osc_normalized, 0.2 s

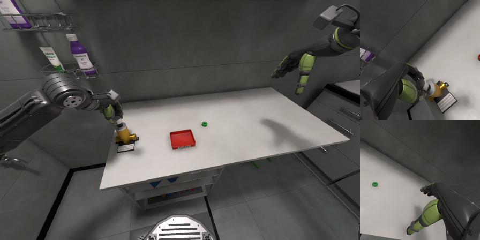R 474 -364 307, 0 0 -100, 100 0 0, 96, tips 15 -12 123, 21 106 124, 4 106 125, -13 107 122, -28 104 102. L 475 257 146, 0 0 -100, -100 2 0, 23, tips 15 -27 124, 24 -67 126, 6 -64 125, -10 -40 58, -21 -40 53. Camera 104 -2 493, 72 -1 -69, -2 -100 0

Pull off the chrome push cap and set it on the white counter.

[0.000, 0.000, 0.000, 0.000, 0.000, 0.000, -1.00, 0.000, 0.000, 0.000, 0.000, 0.000, 0.000, 0.000, 0.000, 0.000, 0.000, 0.000, 0.000, 0.000, 0.000, 0.000, -0.004, 0.003, 0.033, 0.000, 0.000, 0.000, 0.84, 0.000, 0.000, 0.000, 0.000, 0.000, 0.000, 0.000, 0.000, 0.000, 0.001, -0.005, -0.006, 0.000, 0.000, 0.000]
